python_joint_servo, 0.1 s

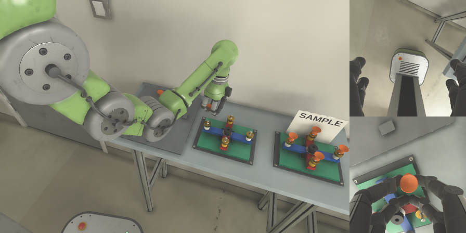R joints 37 22 10 78 126 141 119, 468 -488 90, 1 1 -100, 86 -51 0, 11, tips 19 -12 146, 18 15 146, -18 7 146, -18 -4 146. L joints -17 -34 82 66 117 151 -126, 416 94 168, 0 0 -100, 17 -98 0, 126, tips 18 74 147, 18 -74 147, -18 -74 147, -18 74 147. Torso joints 817. Base. Camera -157 -431 721, 67 10 -74, 15 -99 0
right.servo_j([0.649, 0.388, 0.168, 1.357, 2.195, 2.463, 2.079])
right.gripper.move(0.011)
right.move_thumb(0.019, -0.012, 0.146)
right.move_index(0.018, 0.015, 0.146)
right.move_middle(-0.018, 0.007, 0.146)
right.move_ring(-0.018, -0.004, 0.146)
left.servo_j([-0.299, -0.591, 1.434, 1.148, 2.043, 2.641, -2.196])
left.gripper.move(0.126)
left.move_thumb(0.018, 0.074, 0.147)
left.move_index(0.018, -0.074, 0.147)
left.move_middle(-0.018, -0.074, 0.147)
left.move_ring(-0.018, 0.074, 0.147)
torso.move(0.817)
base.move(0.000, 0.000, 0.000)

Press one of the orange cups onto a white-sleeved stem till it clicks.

right.servo_j([0.749, 0.408, 0.204, 1.323, 2.151, 2.514, 1.939])
right.gripper.move(0.000)
right.move_thumb(0.019, -0.006, 0.144)
right.move_index(0.018, 0.009, 0.144)
right.move_middle(-0.018, -0.001, 0.142)
right.move_ring(-0.018, 0.005, 0.142)
